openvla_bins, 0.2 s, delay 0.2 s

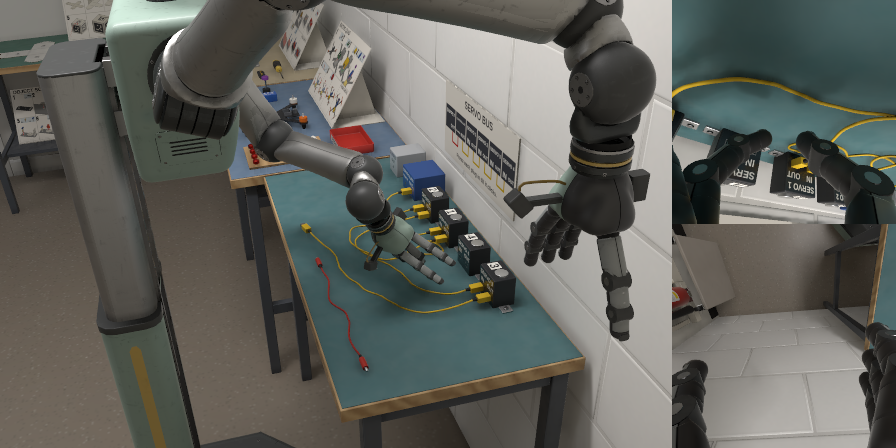R 275 68 761, 6 86 50, -23 -48 85, 126, tips 0 -75 145, 23 74 147, 0 74 147, -23 74 147. L 164 78 1504, 45 53 71, -71 -27 65, 20, tips 0 20 145, 23 -99 133, 0 -18 146, -23 -102 129. Base. Camera 888, -6 -86 -50

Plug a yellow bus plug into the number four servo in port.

128 128 128 128 128 128 255 128 128 128 128 128 128 128 128 128 128 128 128 107 119 147 127 103 113 40 128 128 128 128 129 129 128 128 128 128 128 128 128 128 128
